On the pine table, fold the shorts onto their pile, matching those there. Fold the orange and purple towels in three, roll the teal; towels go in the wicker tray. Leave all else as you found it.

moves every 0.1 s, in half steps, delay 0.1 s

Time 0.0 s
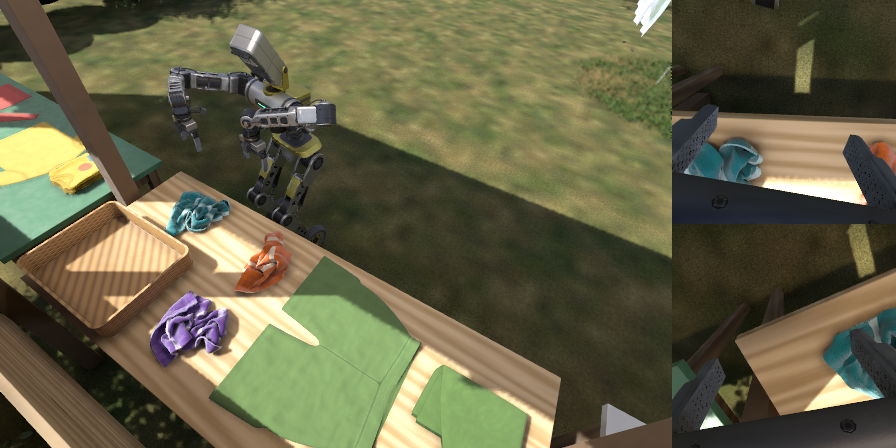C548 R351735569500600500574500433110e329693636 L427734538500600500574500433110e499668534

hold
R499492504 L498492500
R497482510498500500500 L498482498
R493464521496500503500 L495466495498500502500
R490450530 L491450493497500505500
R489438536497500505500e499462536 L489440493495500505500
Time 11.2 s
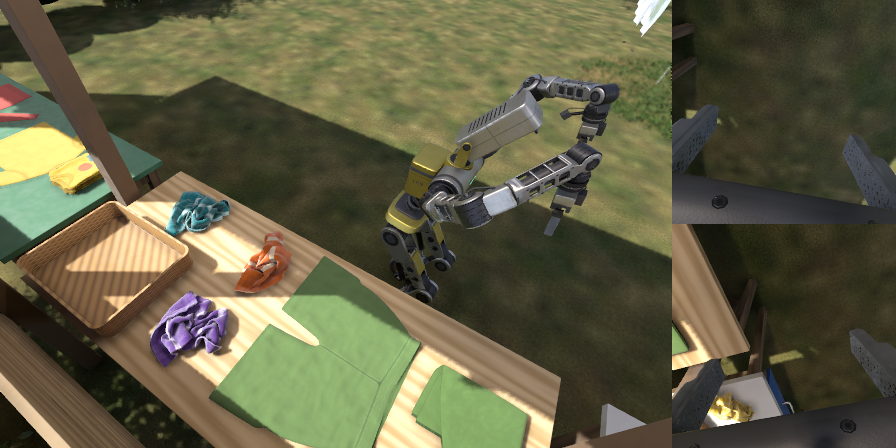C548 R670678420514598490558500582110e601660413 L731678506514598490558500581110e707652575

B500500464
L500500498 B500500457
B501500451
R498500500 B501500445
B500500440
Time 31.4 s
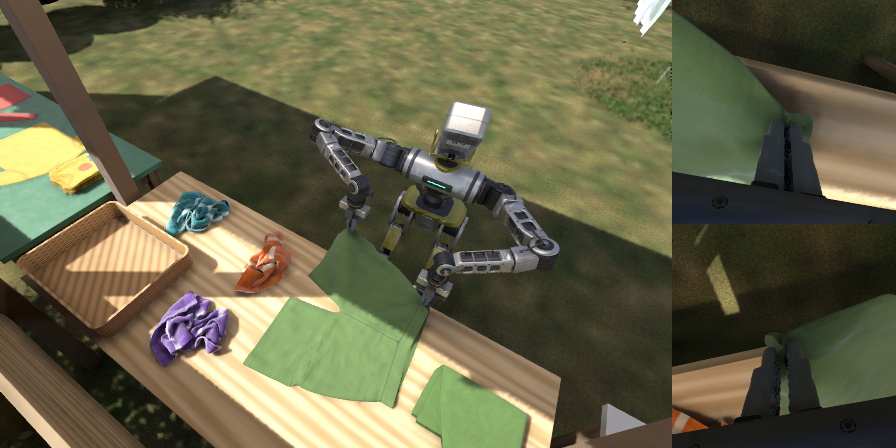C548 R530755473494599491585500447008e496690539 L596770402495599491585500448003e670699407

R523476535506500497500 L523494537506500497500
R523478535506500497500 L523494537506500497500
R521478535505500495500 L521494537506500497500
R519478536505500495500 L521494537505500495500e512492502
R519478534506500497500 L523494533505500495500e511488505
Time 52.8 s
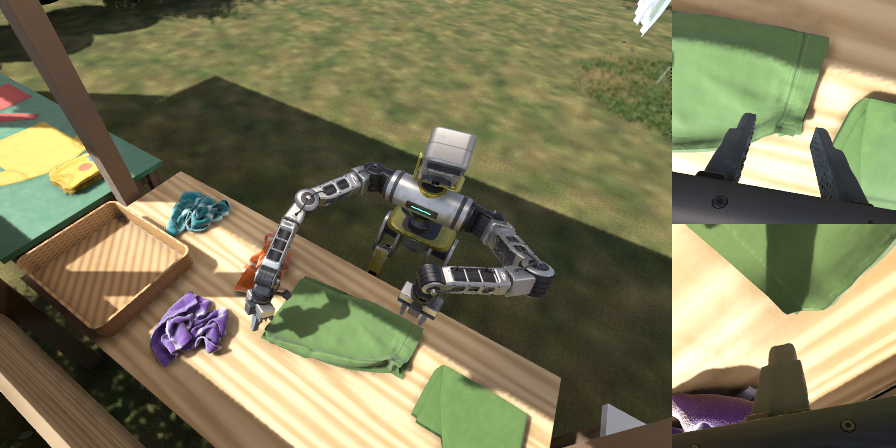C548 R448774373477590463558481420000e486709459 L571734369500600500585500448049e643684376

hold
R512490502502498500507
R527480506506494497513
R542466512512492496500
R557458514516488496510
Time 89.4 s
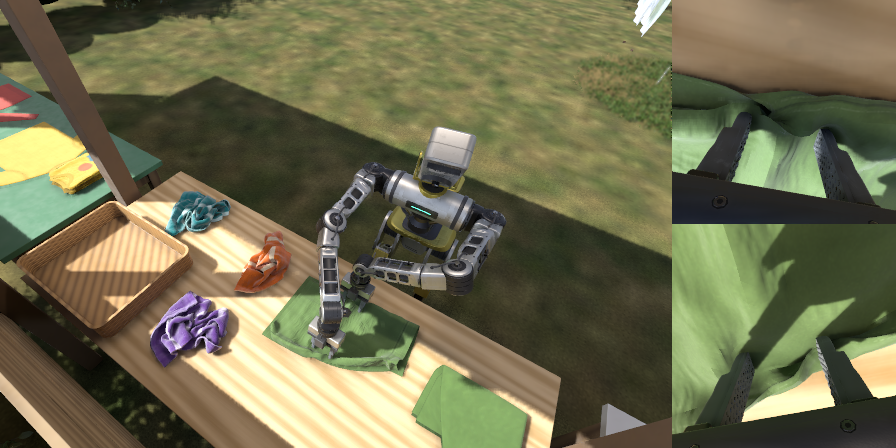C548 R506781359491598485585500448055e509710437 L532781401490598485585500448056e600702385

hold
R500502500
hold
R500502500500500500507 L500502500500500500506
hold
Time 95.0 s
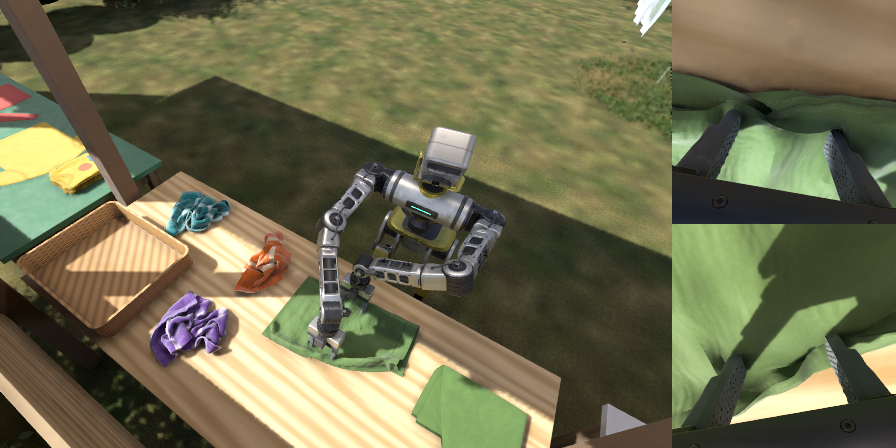C548 R506781359491598485585500448074e508710437 L531781401491598486585500448073e600702385

hold
R500502498500500500506 L500502500500500500507
hold
hold
hold
R500502500500500500506 L500502500500500500506
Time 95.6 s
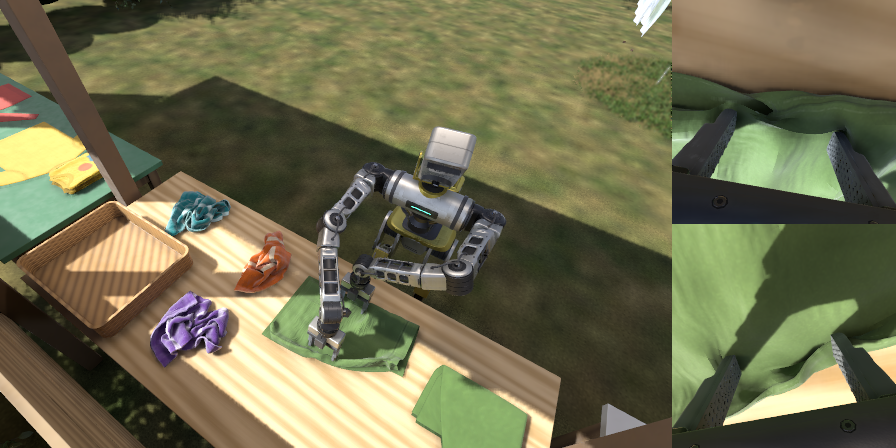C548 R506781359491598485585500448079e509710437 L531781401491598485585500448080e600702385

hold
hold
hold
R498504498500500500507 L500502500500500500506
hold
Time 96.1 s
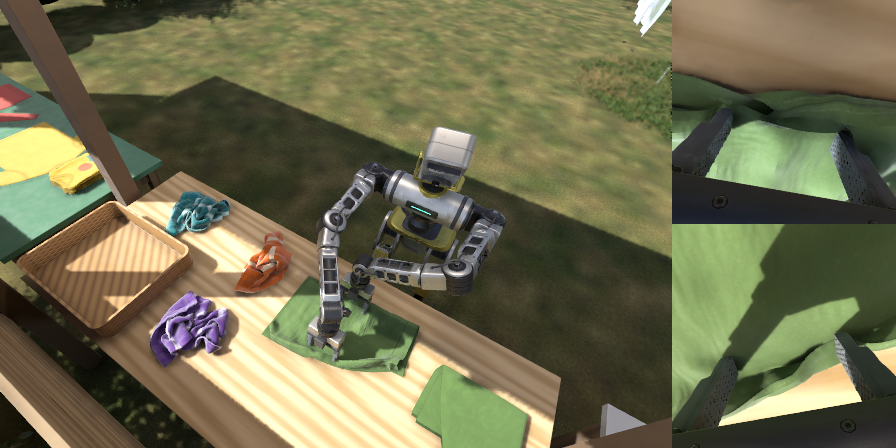C548 R506781359491598485585500448092e509710437 L531781401491598485585500448091e600702385

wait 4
R500506500 L500506498
R500508500 L500508498
R498510500 L500510500
R498512498
hold
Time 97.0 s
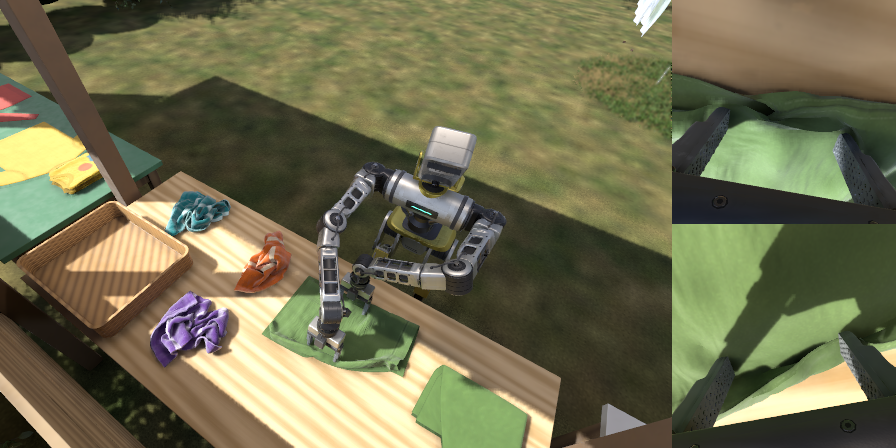C548 R506781359491598485585500448092e509711437 L531781401491598485585500448091e600702386

L500512498
hold
hold
R500512500500500500493 L500510500502500500494
hold
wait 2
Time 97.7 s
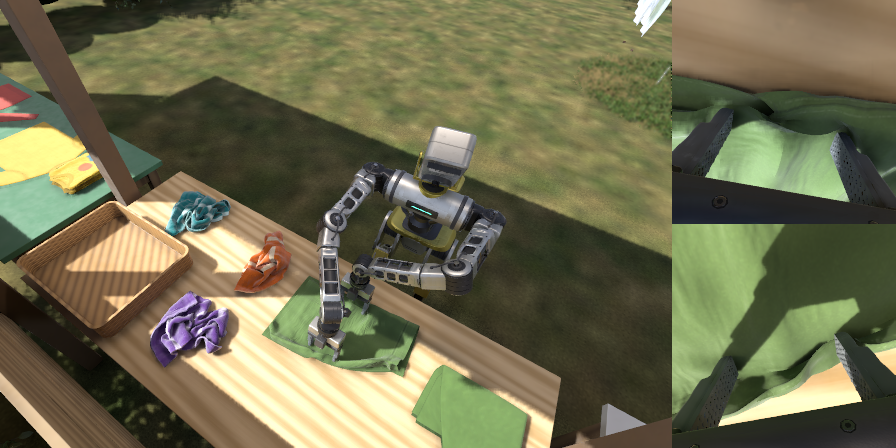C548 R506781359491598485585500448085e509711437 L531782401491598485585500448086e600703386

R498512500500500500496 L500510500500500500495
hold
hold
hold
R498512500502500500494 L500510500502500500495
hold
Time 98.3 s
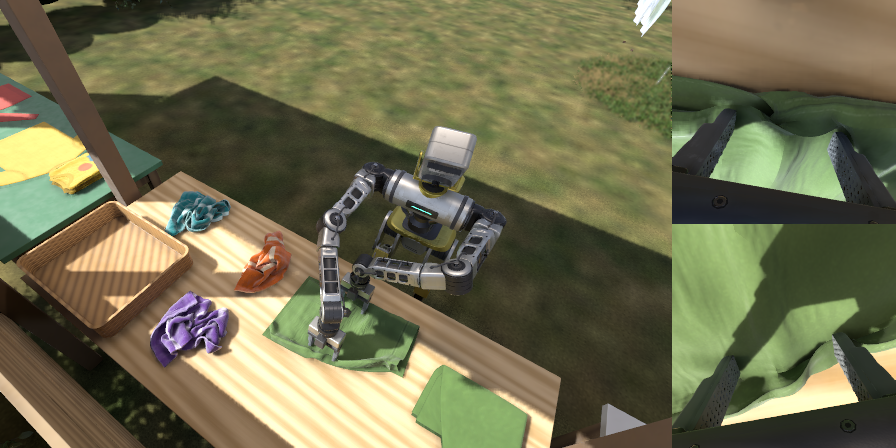C548 R506781359491598484585500448076e509711437 L531782401491598485585500448076e600703386

hold
hold
R498512500500500500495 L500510500500500500495
hold
hold
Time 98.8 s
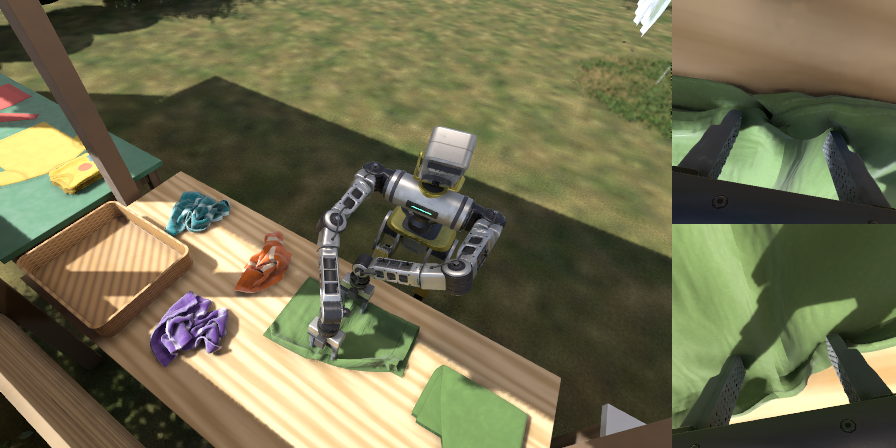C548 R506781359491598484585500448072e508711437 L531782401491598485585500448072e600703386

hold
R500512500502500500494 L500510500502500500494
hold
hold
hold
R498512500500500500495 L500510500500500500495
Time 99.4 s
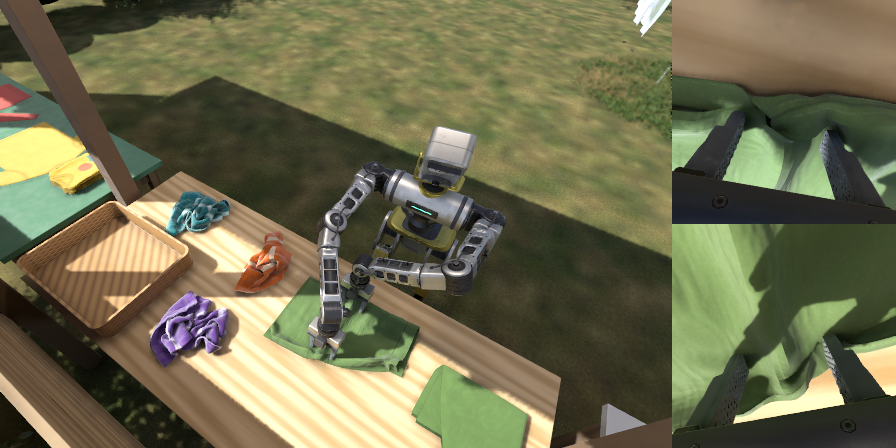C548 R506781359491598485585500448066e509711437 L531782401491598485585500448066e600703386

hold
hold
hold
R498512500502500500495 L500510500502500500495
hold
hold
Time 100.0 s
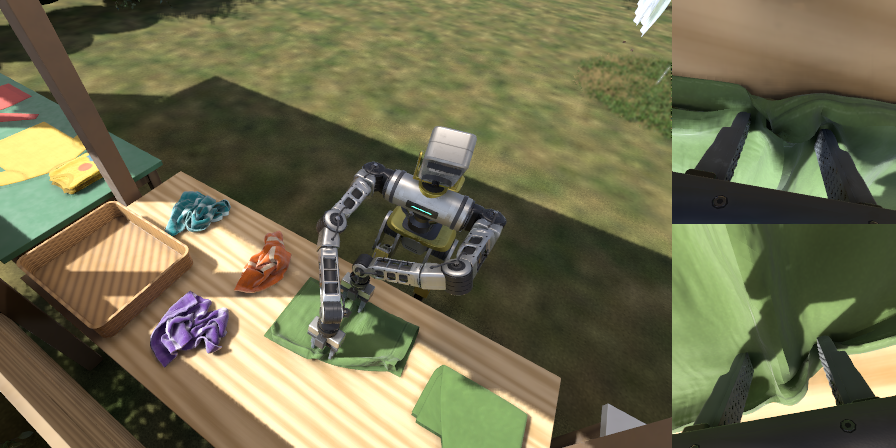C548 R506781359491598485586500448057e509711437 L532782401491598485585500448057e600703386

hold
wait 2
R498512500500500500493 L500510500500502500493
hold
L500510500502500500490
hold
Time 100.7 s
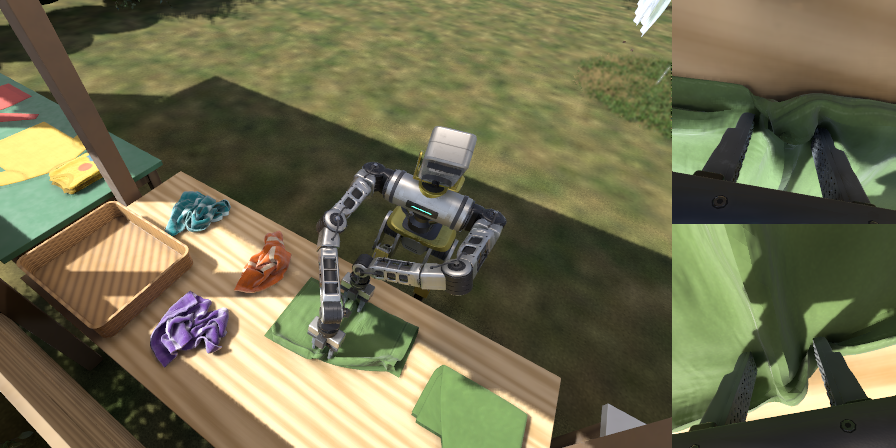C548 R506781359491598484586500448050e509711437 L532782401491598485585499447043e600703386

R498512500502502500494 L498510500500500500503
hold
hold
hold
R498512500500500500494 L500510500502500502493
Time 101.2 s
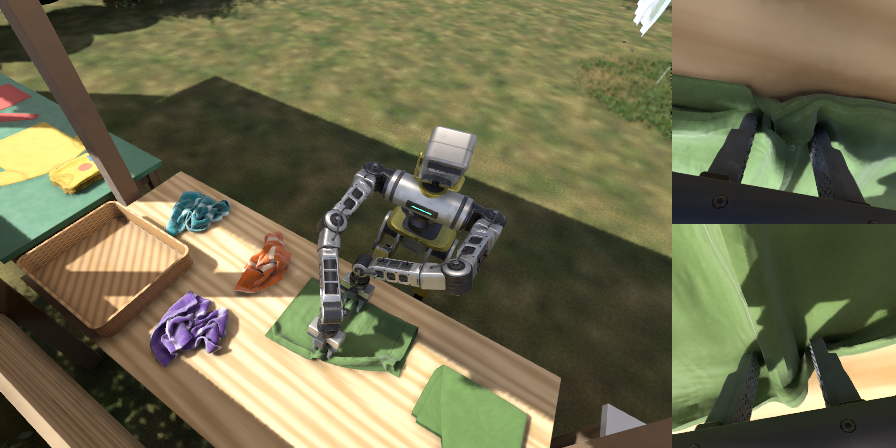C548 R506781359491598485585500448045e509711437 L531782401491598485585499448046e599703386

hold
hold
hold
R498512500502500500494 L500512500500500500494
hold
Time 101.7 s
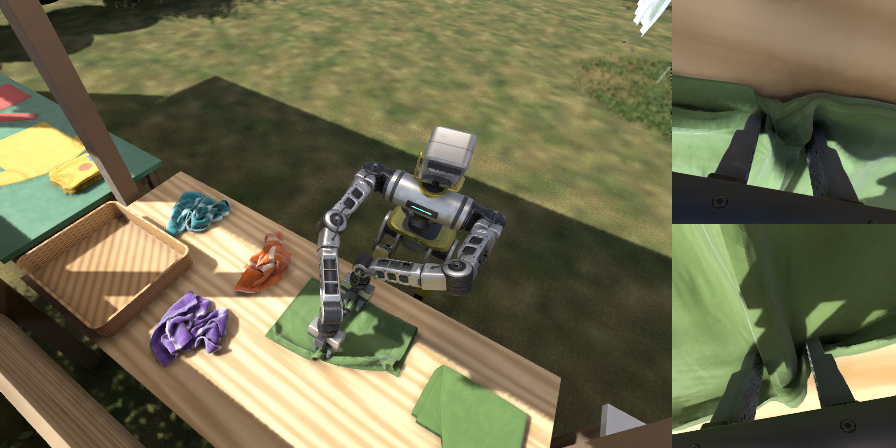C548 R506781359491598485585500448034e509711437 L532782401491598485585500448034e600703385

hold
hold
R498512502500500500493 L500512500502500500493
hold
R498512500
hold
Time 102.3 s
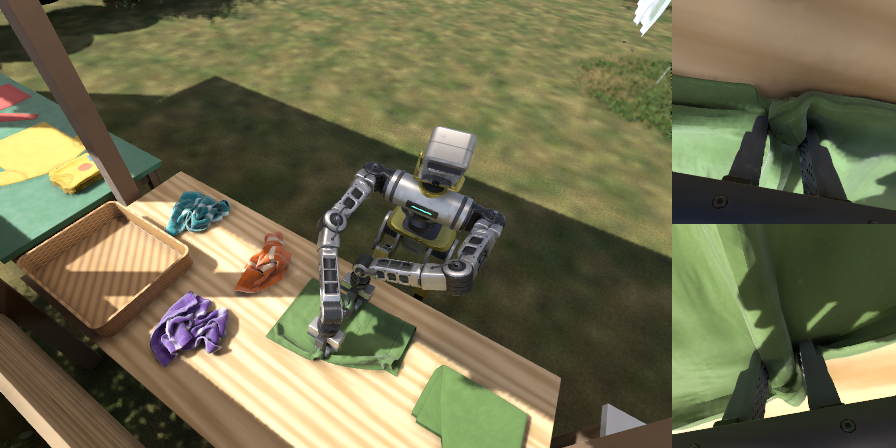C548 R506781359491598484585500448027e509711437 L532782401491598485585500448027e600703385

R498512500502500500494 L500510500500500500494
hold
hold
L498512500502500500500
R500512500500500500493 L498512500502500500494
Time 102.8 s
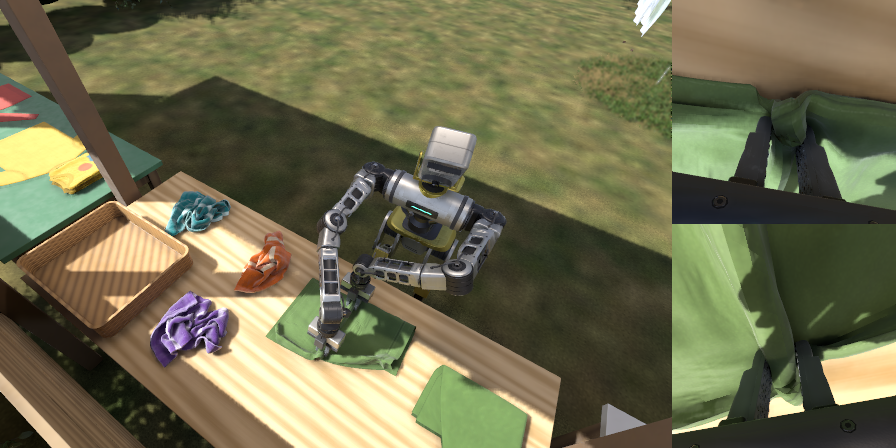C548 R506781359491598485585500448022e509711437 L532782401491598485585500448022e600703385

hold
R498512502
hold
R498512500502500500493 L500510500502500500493
hold
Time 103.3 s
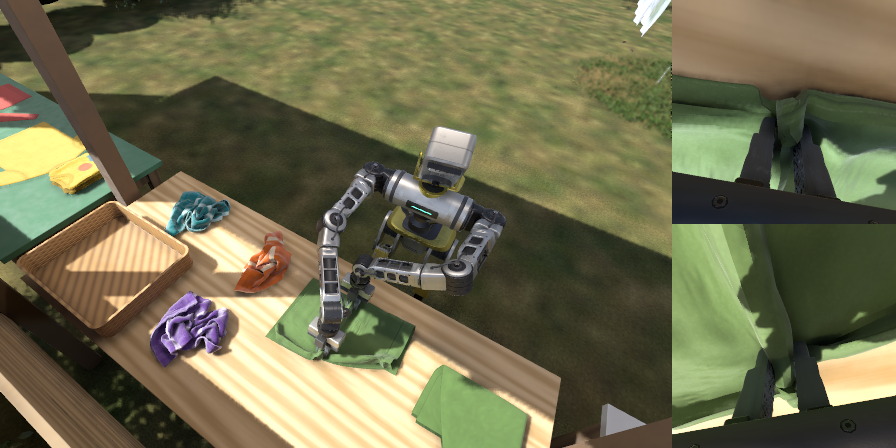C548 R506781359491598484585499448014e509711437 L532782401491598485585500448011e600703385

hold
hold
R498512502502500500495 L498510500500500500496
L498510500500500500504
R498512502502500500504
hold
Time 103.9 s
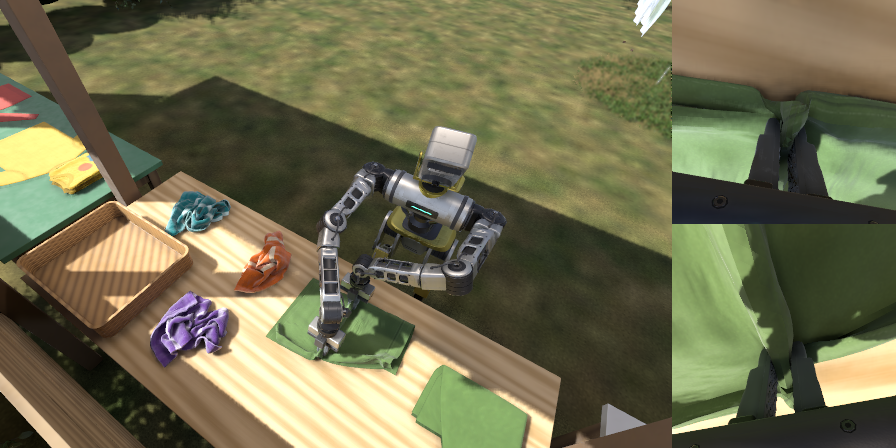C548 R506781359491598485585499448013e509711437 L532782401491598485585500448009e600703385

L500512500500500500504
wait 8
R498506500 L500504502
R498496502 L500494502
R498482502 L500482500
R500468502500500502504 L500466502
R502458500500500502504 L500458502
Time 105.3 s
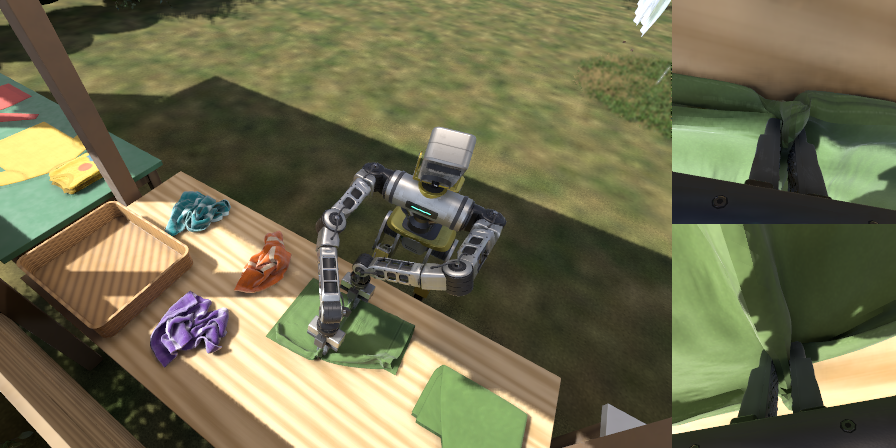C548 R506780359492599485585500448011e508710437 L532780401491598485585500448008e600702385

R500456500 L500456502e506472501
R500456500 L500454500e508470501
R500454500 L502454502e508472501
R502454500 L502456502e508476501
R502454502 L500456502e510478501
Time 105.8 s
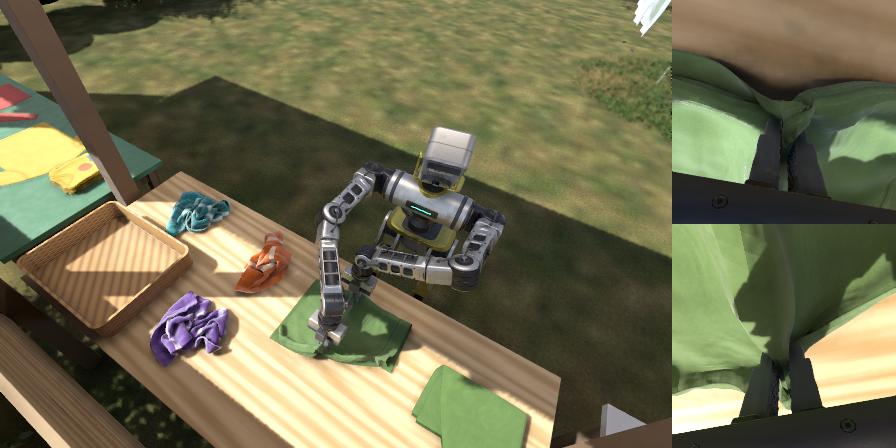C548 R506767359491599486585500448010e507702438 L532767401491598485585500448008e603694385

R500454502500500500504 L500454500e508476503
R500456502 L502456500
R500458500 L502458500
R502462500 L500462500
R502470500 L500470502
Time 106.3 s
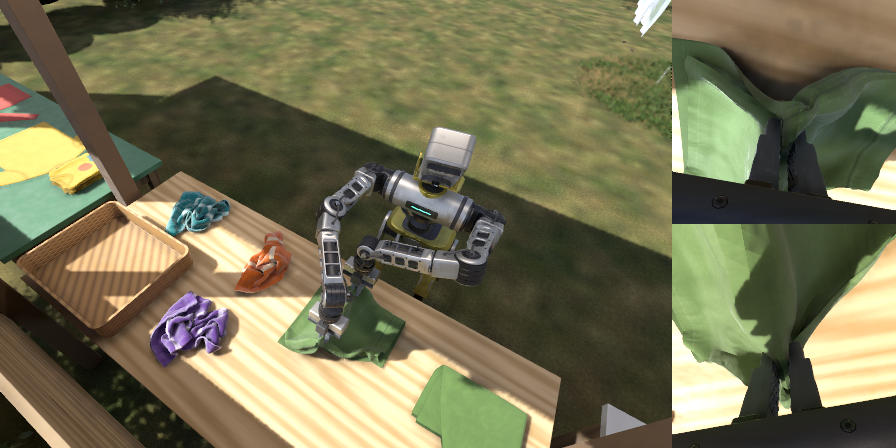C548 R506755359491599486585500448010e508696439 L532755401491598485585500448008e604688386

R500480500 L500480502
R500490500 L500488500
hold
L500500500
hold
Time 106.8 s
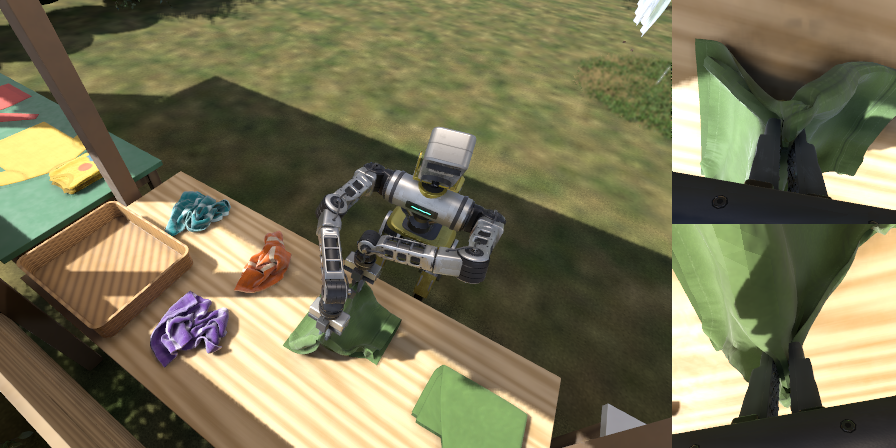C548 R507751359491599486585500448010e508695439 L532751401491598485585500448008e605687386

hold
R500492500 L500492500
R500480500 L500480500
R502464500 L500464500
R502450500 L502450502
R502440500 L502438502
R502434500 L502434502e508466511
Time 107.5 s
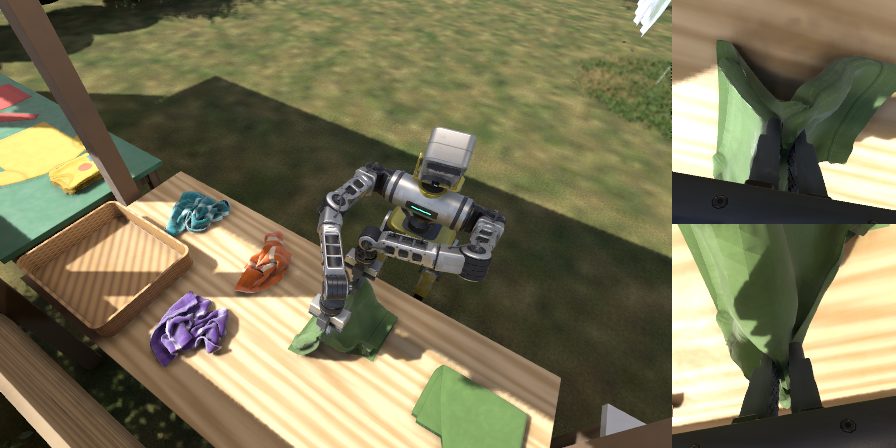C548 R507745359491599486585500448010e509692439 L532745402491598485585500448008e606684387

R504436499 L502434502e508466513
R502436502 L502438502e506472511
R505442503 L505442503e506476511
R503444504 L505444503e506478511
R505450503 L505448503e506480511
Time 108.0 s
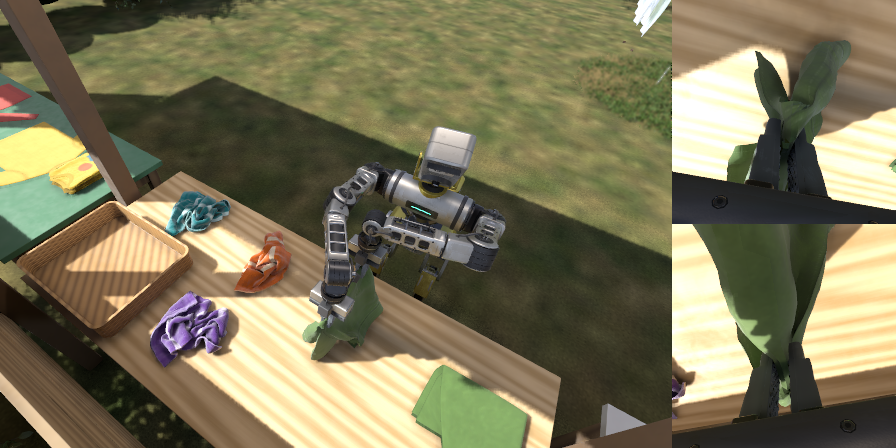C548 R508728360491599485585500448010e514686439 L533728402491598485585500448008e607676390

R505454503 L504454501e503482510
R503458504498504500500 L505458503500504500500e505484507
R501460506496510501500 L506462503498510500500e509484505
R501464510496516501500 L514464500496516501500e518486500
R502466516496522503500 L522464501496522503500e525486494
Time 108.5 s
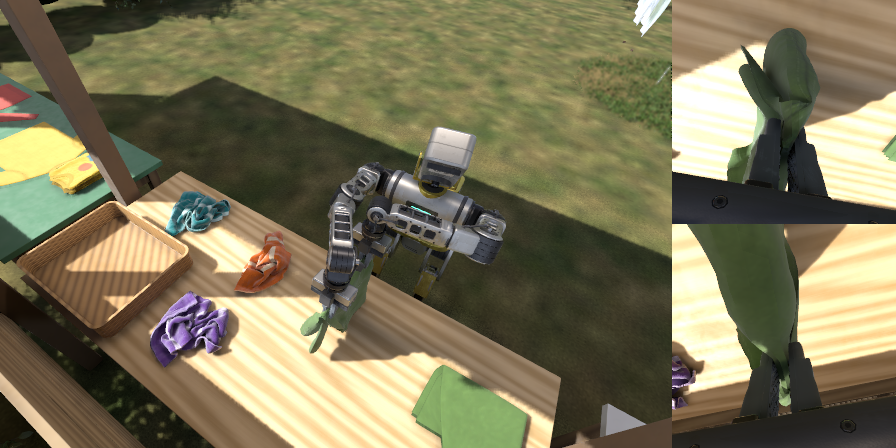C548 R508715361490598484583499444010e519680439 L535715403490598485583499444008e610671392

R501468520496524503500 L528466498496524503500e533486491
R499468524496524501500 L534468497496524501500
R500470526496524501500 L538470497496524501500
R500474528496524501500 L538474497496524501500
R502478530494524503500 L538478495494524501500
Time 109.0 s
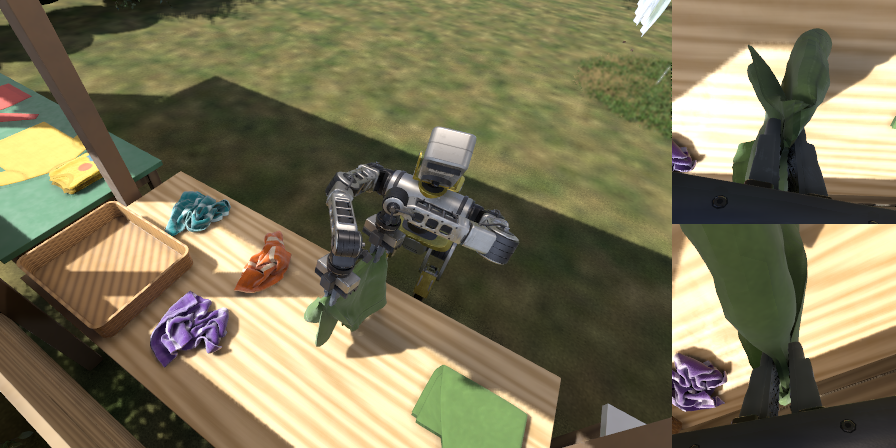C548 R509707366486598484570498429010e515675444 L542707402486598484570499429008e617669390

R500482530494524503500 L535482491494524501500
R502486528496524501500 L531486490496522501500
R504490526496524501500 L527490490496522501500
R506494525496522501500 L525492490494524501500
R506494525494522499500e488480528 L523494489494524499500
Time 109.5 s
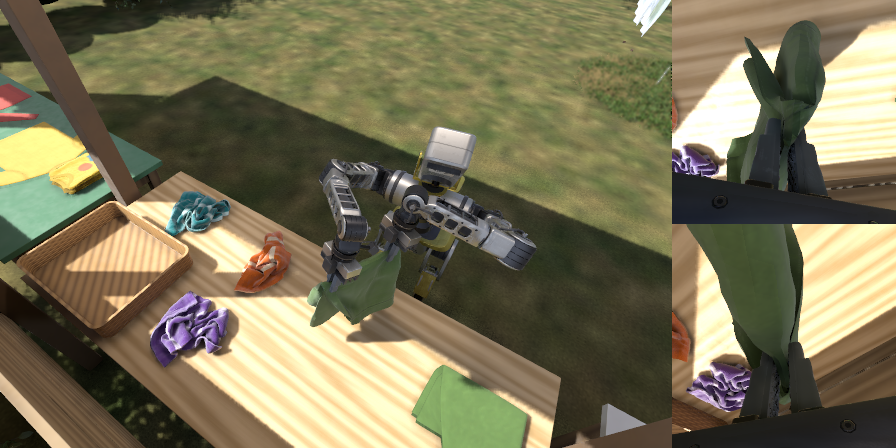C548 R509703374481597483553496415010e510669452 L551703400481597483553496416008e627669386

R506494525494524499500 L522494487494524499500
R506494527494524499504 L522494487494524501500
R508496527494524499500 L523494489494524501500
R508496527494524499500 L523494489496524499500
R508496527496524499500 L520496487496522499500
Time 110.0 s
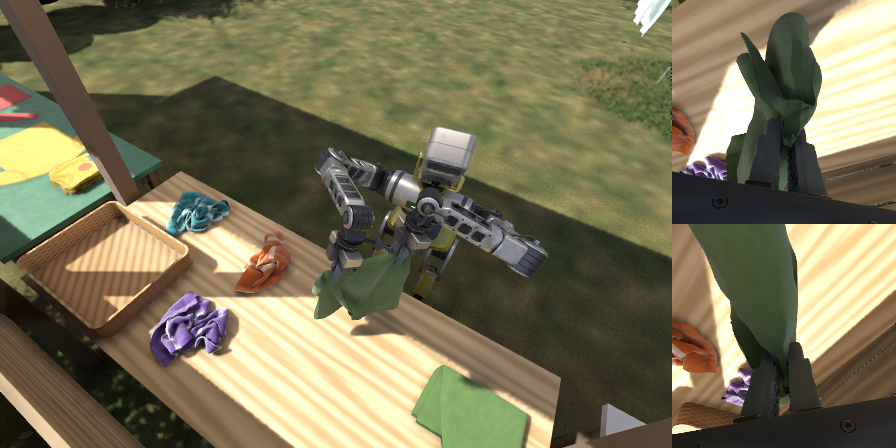C548 R511701381478596482534490406009e506665459 L557701397477596482533491406008e634671383

R508496527496524501500 L520498487494522499500e527504494
R510496527496524501500 L519496489494524499500
R510496529494524499500 L519496489494524499500
R510498527494524499500 L516498488494524499500
R512498527494522499500 L516498488494524501504
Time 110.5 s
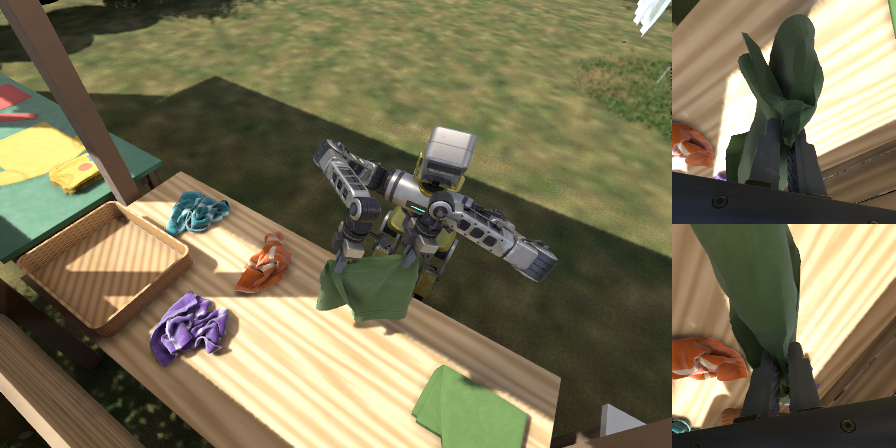C548 R514700389474595482510485402009e504661466 L563701393474595483510485402008e641674380

R514498526494522499500 L514498488494524499500
R513498524494524499500 L512498488492522499500
R511500523494524499500 L511498488492522499500
R513500524492522499500 L511498488492522497500
R515500524492522497500 L510498486492522497500
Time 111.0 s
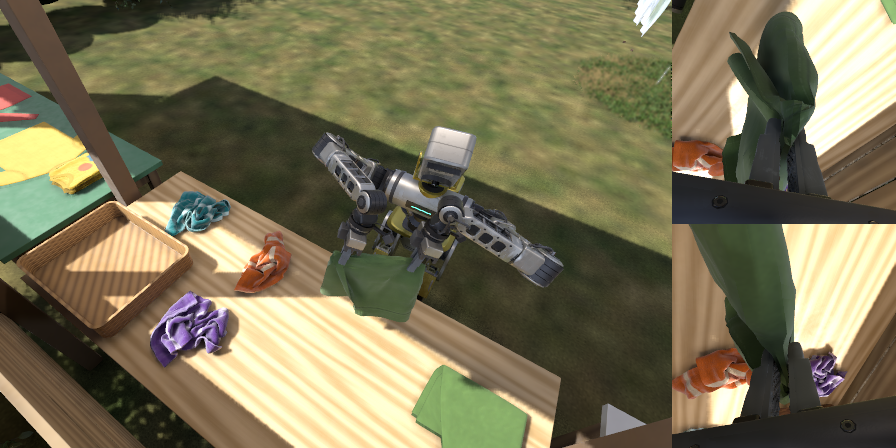C548 R517700395471594482489478403009e504658471 L566700390471594483489479403008e645677379

R515500524492524497500e505486522 L508498487492522497500
R515498524492524497500 L506500485492524497500
R515498524492522499500 L506500485492524497500
R515500524492522497500 L504498485492522499500
R517500524492522497500 L504498485492522499500
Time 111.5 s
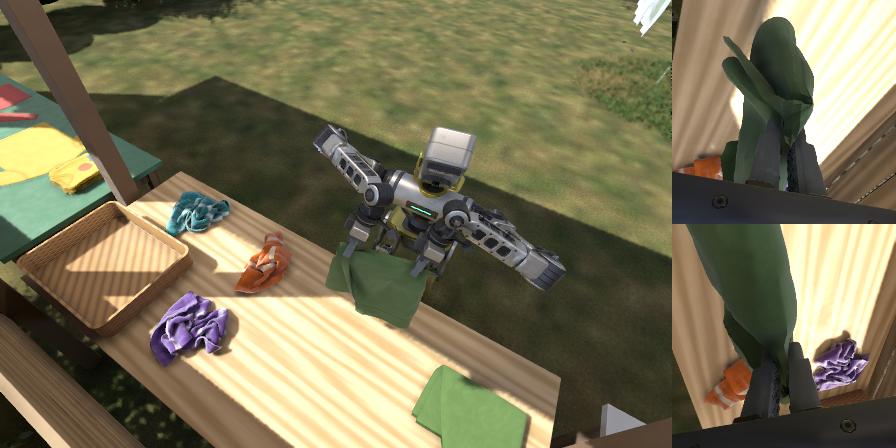C548 R521700402469593481469471409009e505655477 L568700386470594482468472409008e648680378

R517500524492522497500 L502500488492522497500
R517498522494520499500 L500500488492520497500
R513500518494518499500 L498500488492516499500e506500501
R510500513496514499500 L499500492494512499500
R505500507498508498500 L501498496496508499500
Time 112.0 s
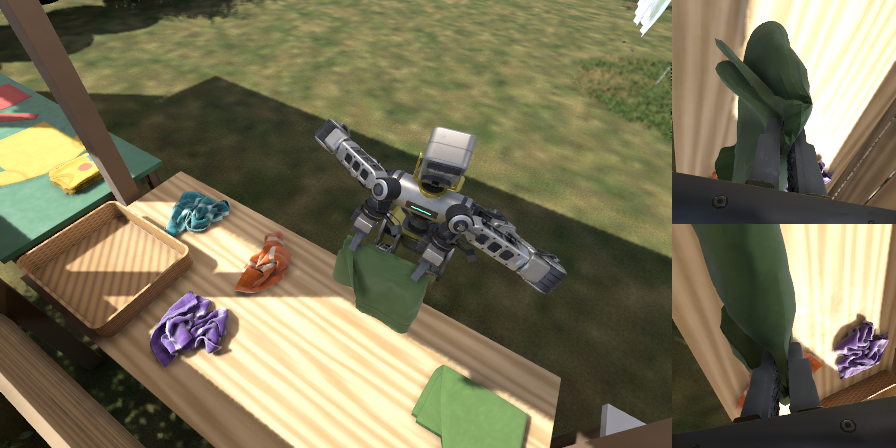C548 R526700407468592480453466419009e506653480 L568700382468593480453466418008e649681377

R503498504
hold
L500500500
R500500500
hold
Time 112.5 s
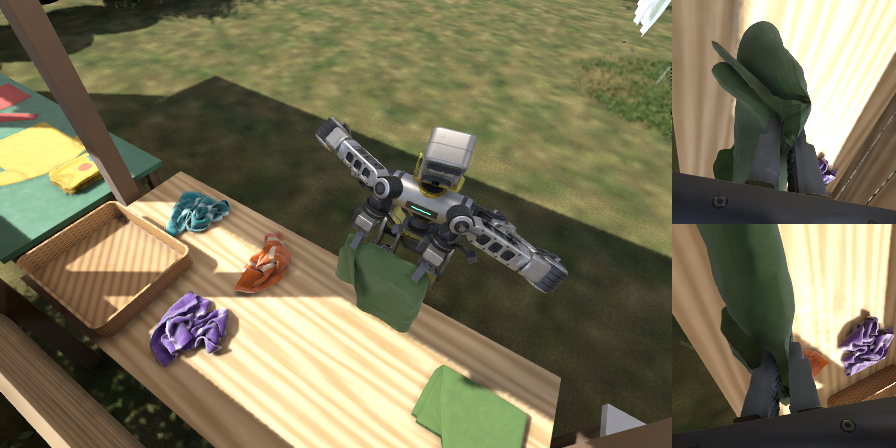C548 R526700408468593480451466420009e506653480 L568700382468593480451466420008e649681377

hold
hold
hold
hold
hold
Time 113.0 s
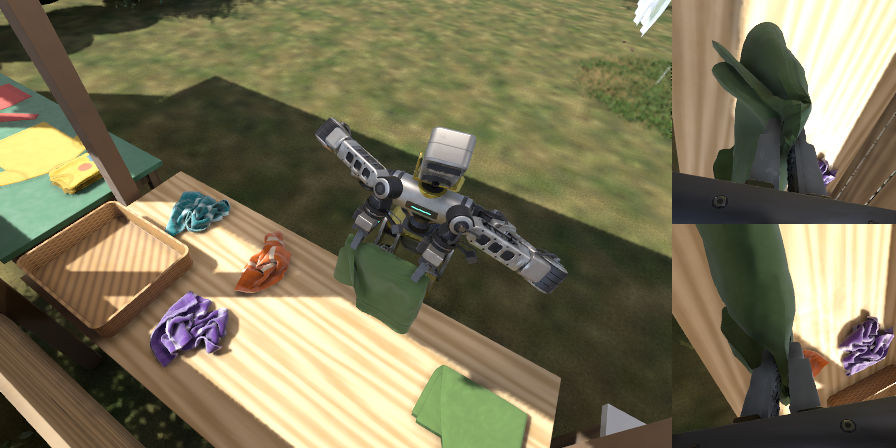C548 R526700408468593480451466420009e506653480 L568700382468593480451466420008e649681377

hold
hold
hold
hold
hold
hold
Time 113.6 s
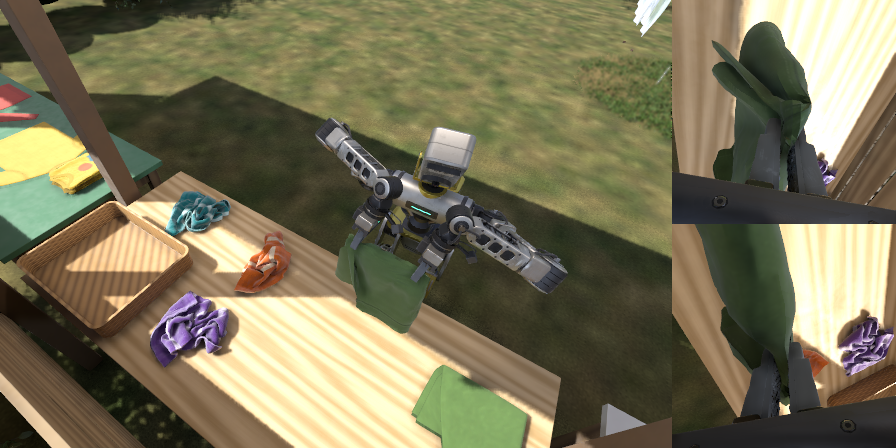C548 R526700408468593480451466420009e506653480 L568700382468593480451466420008e649681377

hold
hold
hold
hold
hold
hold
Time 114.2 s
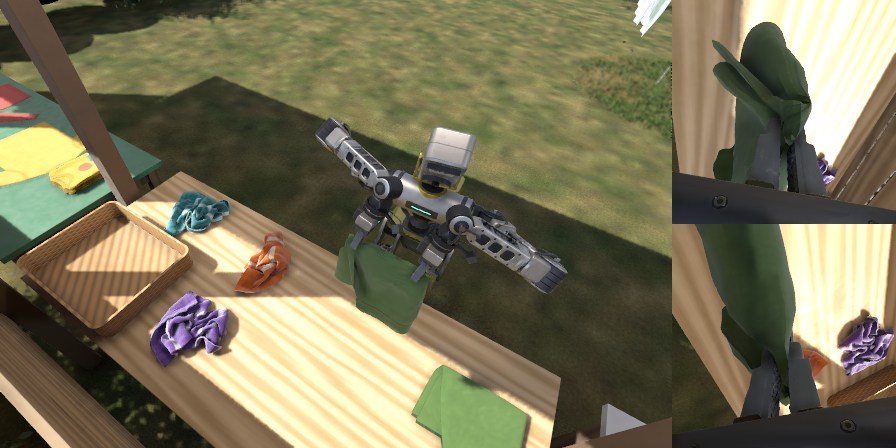C548 R526700408468593480451466420009e506653480 L568700382468593480451466420008e649681377

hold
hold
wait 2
B500500504
B500500511
B500500518
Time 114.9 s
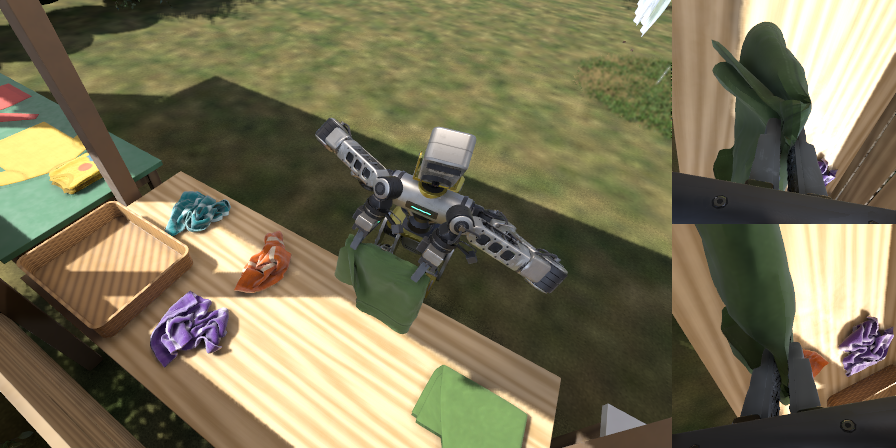C548 R527700408468593480452466419009e506653479 L569700382468593480452466419008e650681378

B500500525
L502500500 B500500532
B500500539
B500500545
R502500500 L502498500 B500500551
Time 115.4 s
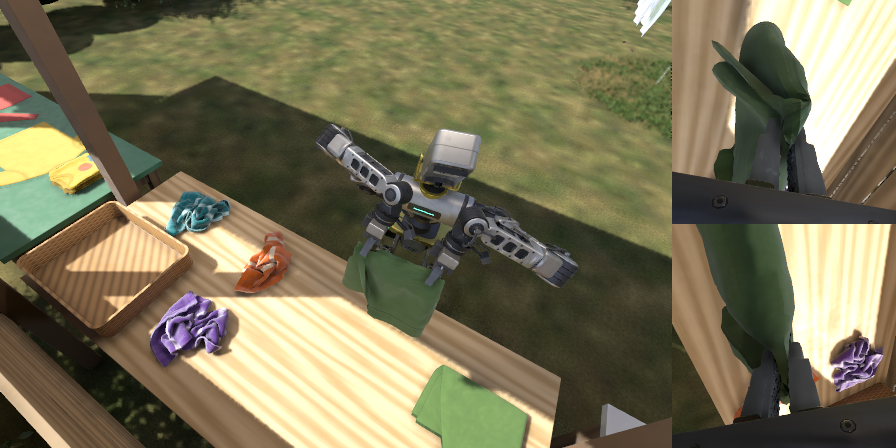C548 R536700399470593477461466414009e507653467 L581700379471593476461466414008e664681385

B500500556
B500500561
R500498500 B500500566
B500500571
B500500575
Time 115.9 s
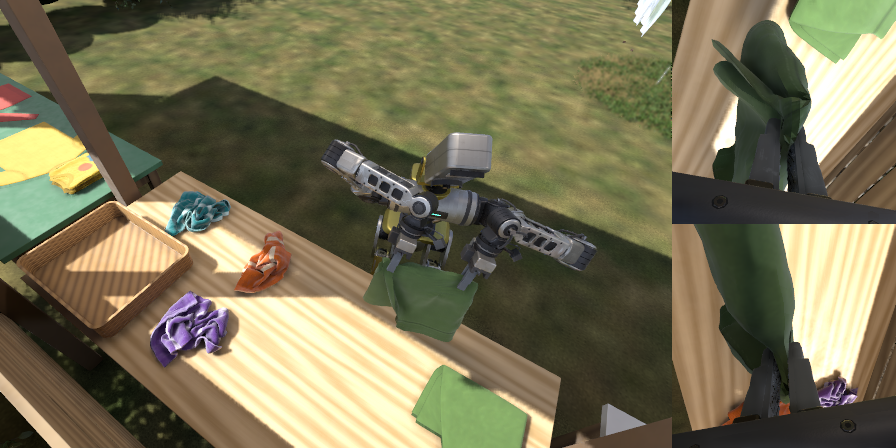C548 R554700388476593471479466408009e512653450 L602700377476593471478466409008e680681398

R502500500 L502500502 B500500578
B500500581
B500500583
R500498500 B500500584
L500498500500498500500 B500500585
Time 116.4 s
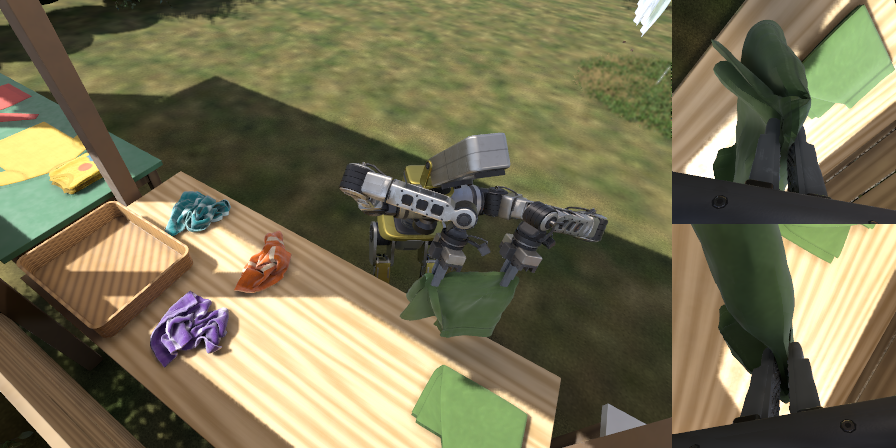C548 R588701378486593465509466406009e530653421 L637700383486593465509466406008e706681431

B500500586
B500500586
B500500584
R500500500500498500504 B500500583
B500500581
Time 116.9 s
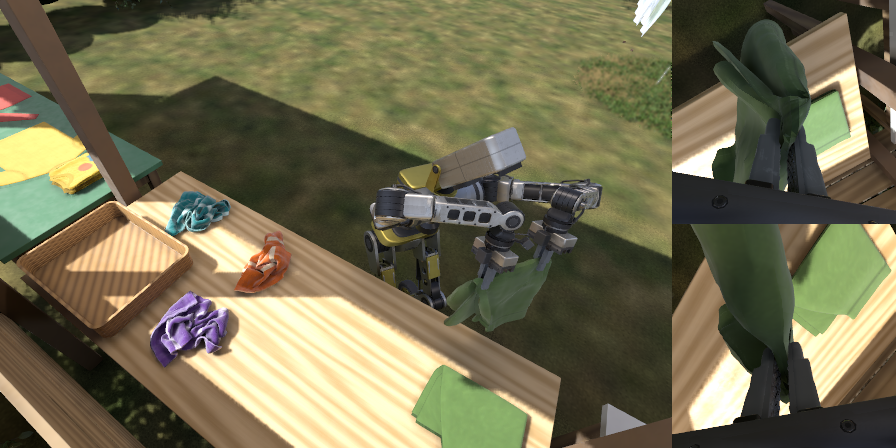C548 R622700378498593462538466414008e553653401 L667700399498593462538466414008e717681466

B500500578
R498498500 B500500574
B500500571
B500500567
B500500562
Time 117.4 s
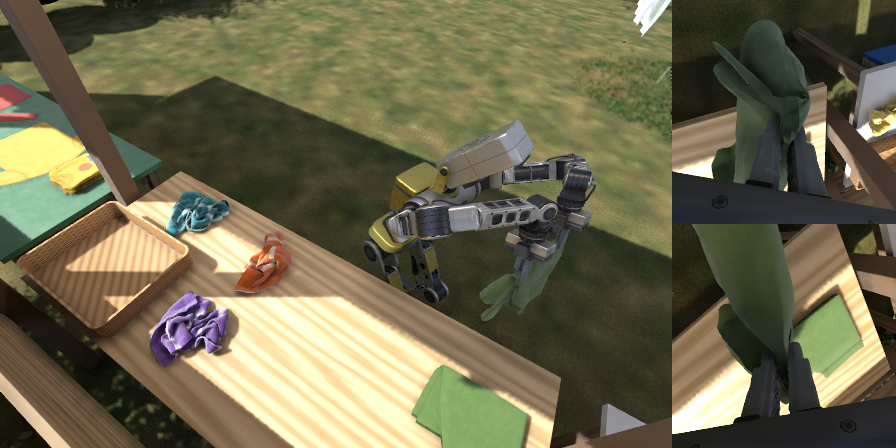C548 R650700388508593463561466428008e577653391 L688700420509593463561466428008e717681498

B500500557
B500500551
B500500545
B500500538
R498500498 B500500532
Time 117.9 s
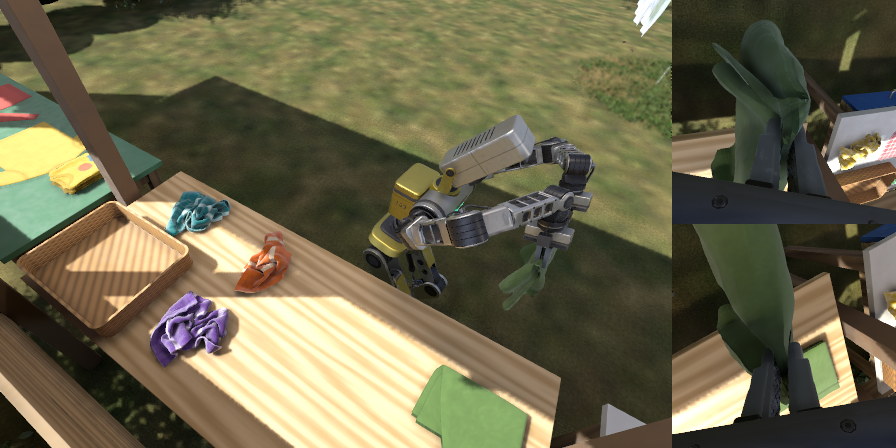C548 R668700399515593466574466441008e595653388 L699700438516593466573466441008e713681519

L500500498 B500500525
L500500498500500500500 B500500518
B500500511
R498498498500502500500 B501500505
L498498500 B507500501
